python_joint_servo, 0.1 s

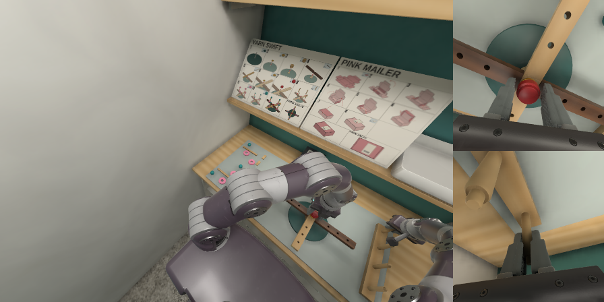R joints 16 58 18 60 12 18 -17, 648 -347 79, 43 -6 -90, 16 99 1, 13. L joints -33 42 27 70 0 40 -130, 458 -71 96, 1 0 -100, 28 -96 0, 41. Torso joints 800. Base. Camera 0 52 813, 47 46 -75, 70 -72 0
right.servo_j([0.284, 1.009, 0.311, 1.055, 0.203, 0.321, -0.301])
right.gripper.move(0.013)
left.servo_j([-0.580, 0.737, 0.478, 1.216, -0.004, 0.700, -2.271])
left.gripper.move(0.041)
torso.move(0.800)
base.move(0.000, 0.000, 0.000)

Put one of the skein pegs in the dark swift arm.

right.gripper.move(0.000)
left.servo_j([-0.581, 0.739, 0.477, 1.214, -0.010, 0.704, -1.777])
